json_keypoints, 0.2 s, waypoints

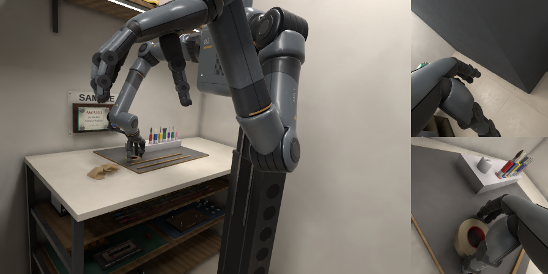R 276 -460 31, 0 0 -100, -61 -79 1, 85, tips 17 -4 124, 28 97 125, 6 97 125, -13 40 66. L 421 358 384, 1 0 -100, -100 0 -1, 96, tips 17 13 122, 29 -106 123, 6 -107 125, -18 -107 121. Base. Camera 502 704 402, -46 -87 -20, -89 44 11
{"right": {"points": [276.7, -459.6, 151.2, 308.3, -418.4, 30.9, 244.2, -501.9, 31.5], "thumb": [16.7, -4.4, 123.7], "index": [28.2, 97.3, 124.6], "middle": [5.6, 97.4, 124.7], "ring": [-13.1, 40.4, 66.4]}, "left": {"points": [420.6, 358.5, 504.2, 363.3, 357.9, 383.9, 479.3, 358.2, 384.5], "thumb": [16.9, 12.7, 121.9], "index": [29.1, -106.0, 123.5], "middle": [5.6, -106.9, 124.6], "ring": [-18.0, -107.0, 121.0]}, "base": [0.0, 0.0, 0.000]}

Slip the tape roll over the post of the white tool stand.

{"right": {"points": [277.0, -459.5, 146.7, 308.9, -418.2, 26.5, 244.8, -501.7, 27.0], "thumb": [16.8, -4.3, 123.7], "index": [28.5, 97.4, 124.5], "middle": [5.6, 97.3, 124.7], "ring": [-13.2, 40.4, 66.5]}, "left": {"points": [420.3, 358.7, 504.1, 363.0, 358.1, 383.8, 479.0, 358.4, 384.5], "thumb": [16.8, 12.6, 122.0], "index": [29.1, -105.9, 123.5]}, "base": [0.1, 0.0, 0.000]}
